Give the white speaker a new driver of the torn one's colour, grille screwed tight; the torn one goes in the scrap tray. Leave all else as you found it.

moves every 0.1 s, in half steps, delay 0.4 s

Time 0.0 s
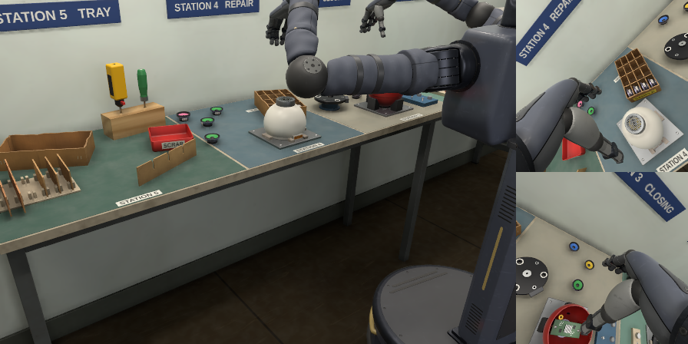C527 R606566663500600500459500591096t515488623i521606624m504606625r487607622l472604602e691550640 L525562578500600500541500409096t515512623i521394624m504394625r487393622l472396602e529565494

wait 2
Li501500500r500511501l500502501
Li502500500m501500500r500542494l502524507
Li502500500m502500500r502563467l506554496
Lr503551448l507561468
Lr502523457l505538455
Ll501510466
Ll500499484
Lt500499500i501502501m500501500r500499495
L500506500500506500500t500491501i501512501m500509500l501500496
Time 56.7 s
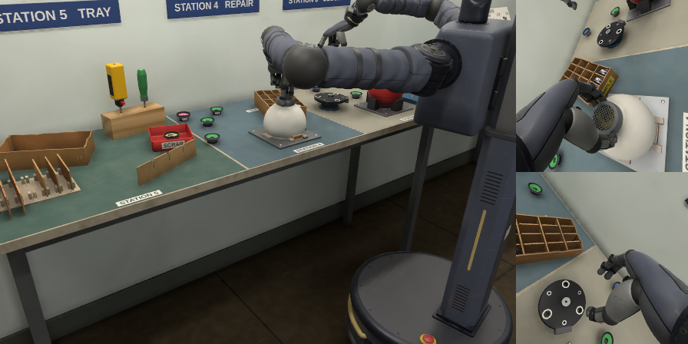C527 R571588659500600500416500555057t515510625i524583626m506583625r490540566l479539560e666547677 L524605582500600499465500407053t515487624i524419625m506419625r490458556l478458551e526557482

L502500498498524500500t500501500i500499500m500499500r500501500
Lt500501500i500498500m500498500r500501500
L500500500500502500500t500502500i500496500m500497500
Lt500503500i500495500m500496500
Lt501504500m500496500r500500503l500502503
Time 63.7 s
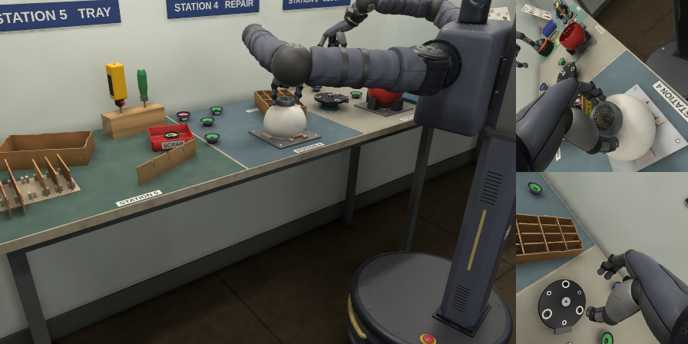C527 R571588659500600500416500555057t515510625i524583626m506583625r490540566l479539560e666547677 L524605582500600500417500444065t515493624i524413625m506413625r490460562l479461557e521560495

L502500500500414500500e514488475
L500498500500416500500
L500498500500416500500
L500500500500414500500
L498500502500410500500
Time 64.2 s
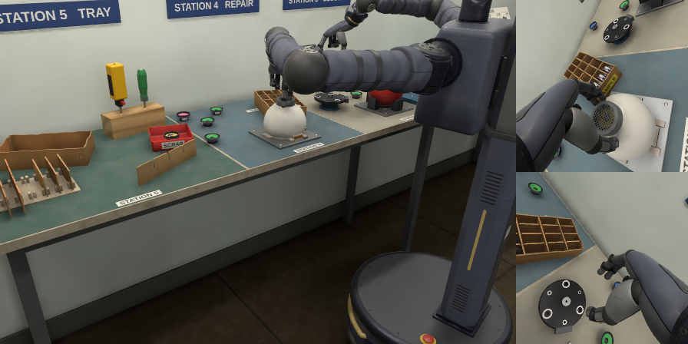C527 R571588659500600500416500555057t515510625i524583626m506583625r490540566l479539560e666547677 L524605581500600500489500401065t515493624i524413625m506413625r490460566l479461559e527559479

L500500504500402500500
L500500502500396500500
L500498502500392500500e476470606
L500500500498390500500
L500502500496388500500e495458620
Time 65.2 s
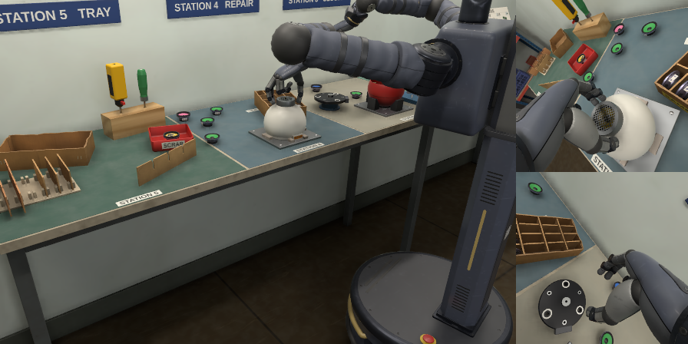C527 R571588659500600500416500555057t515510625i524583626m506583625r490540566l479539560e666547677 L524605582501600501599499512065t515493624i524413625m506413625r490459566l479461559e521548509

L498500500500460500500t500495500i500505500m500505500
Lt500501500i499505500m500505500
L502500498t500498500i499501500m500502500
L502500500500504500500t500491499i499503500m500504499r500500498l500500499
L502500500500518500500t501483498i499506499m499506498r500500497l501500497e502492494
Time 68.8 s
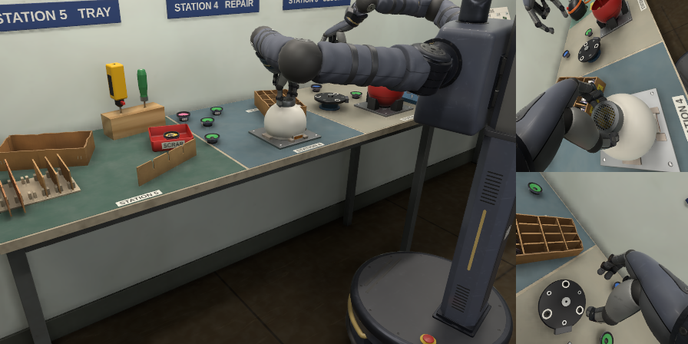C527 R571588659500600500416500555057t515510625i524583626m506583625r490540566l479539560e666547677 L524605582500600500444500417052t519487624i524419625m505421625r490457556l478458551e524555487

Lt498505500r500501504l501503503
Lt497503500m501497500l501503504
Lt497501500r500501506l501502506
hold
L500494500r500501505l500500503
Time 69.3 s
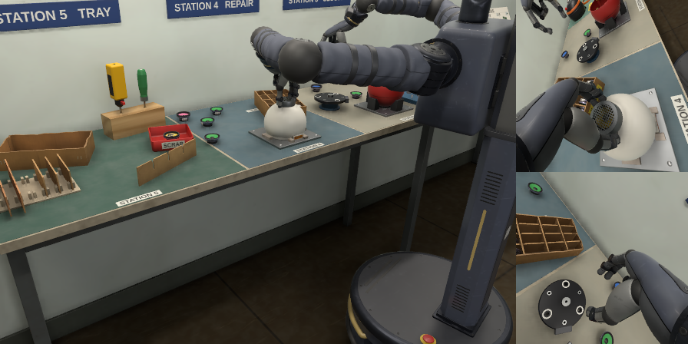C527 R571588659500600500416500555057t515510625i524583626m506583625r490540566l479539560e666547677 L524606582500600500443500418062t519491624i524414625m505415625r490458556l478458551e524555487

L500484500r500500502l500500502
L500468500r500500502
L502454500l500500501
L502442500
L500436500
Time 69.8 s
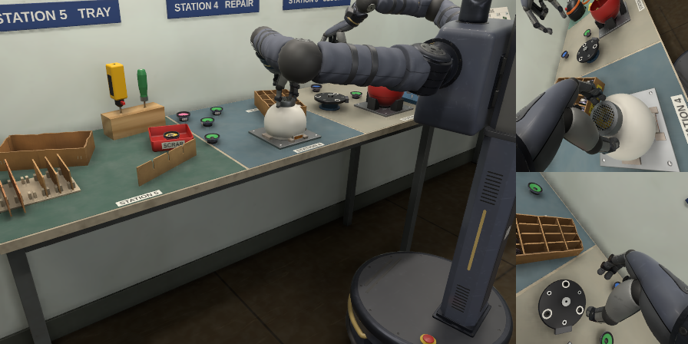C527 R571588659500600500416500555057t515510625i524583626m506583625r490540566l479539560e666547677 L524605582500600500443500418067t515495624i524412625m506412625r490459564l479461558e524555487

L500442500
L500460500
L500478500
L500492500
hold
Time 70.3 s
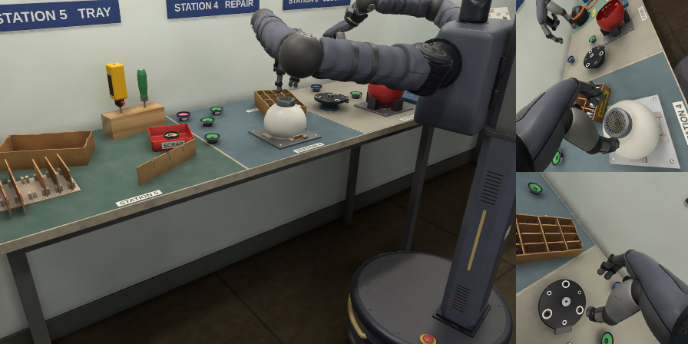C527 R571588659500600500416500555057t515510625i524583626m506583625r490540566l479539560e666547677 L524592582500600500443500418067t515495624i524412625m506412625r490459566l478461559e524552487

hold
hold
hold
hold
hold
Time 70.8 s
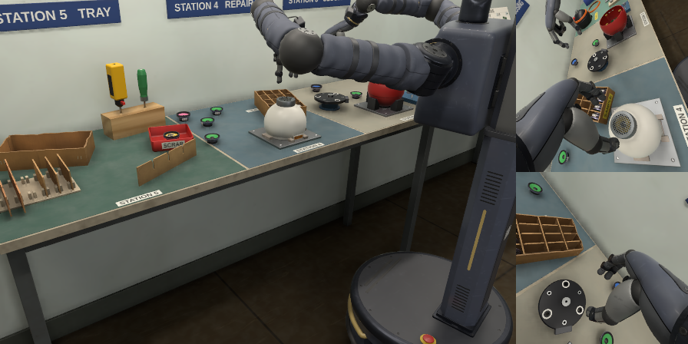C527 R571588659500600500416500555057t515510625i524583626m506583625r490540566l479539560e666547677 L524587582500600500443500418067t515495624i524412625m506412625r490459566l478461559e524550488

hold
hold
hold
hold
hold
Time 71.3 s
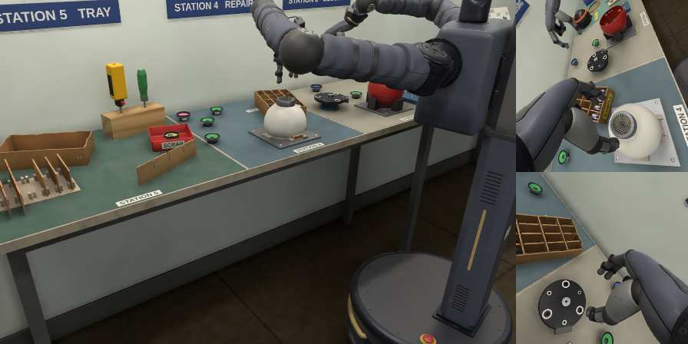C527 R571588659500600500416500555057t515510625i524583626m506583625r490540566l479539560e666547677 L524587582500600500443500418067t515495624i524412625m506412625r490459566l478461559e524550488

hold
hold
hold
hold
hold
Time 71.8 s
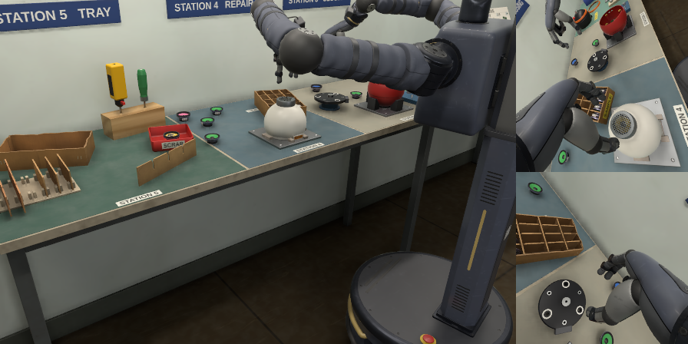C527 R571588659500600500416500555057t515510625i524583626m506583625r490540566l479539560e666547677 L524587582500600500443500418067t515495624i524412625m506412625r490459566l478461559e524550488

done
